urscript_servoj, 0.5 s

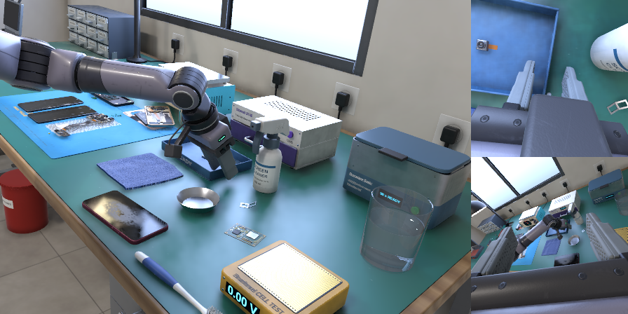R joints 73 9 -34 123 -120 75 50, 363 65 463, 37 91 -18, 83 -41 -39, 94. L joints 26 64 -26 84 43 -71 53, 488 577 26, 35 35 -87, 69 -72 -1, 40. Torso joints 336. Camera 522 -239 416, -1 91 -41, 99 5 9
servoj([1.2775, 0.1552, -0.5947, 2.1500, -2.0977, 1.3019, 0.8733]) # right
rq_move(0) # right
servoj([0.4505, 1.1120, -0.4554, 1.4604, 0.7470, -1.2437, 0.9247]) # left
rq_move(146) # left
set_torso([0.336])

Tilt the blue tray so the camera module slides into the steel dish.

servoj([1.2775, 0.1549, -0.5950, 2.1491, -2.0978, 1.3014, 0.8727]) # right
servoj([0.4525, 1.0969, -0.4613, 1.4339, 0.7352, -1.2260, 0.9165]) # left
rq_move(255) # left
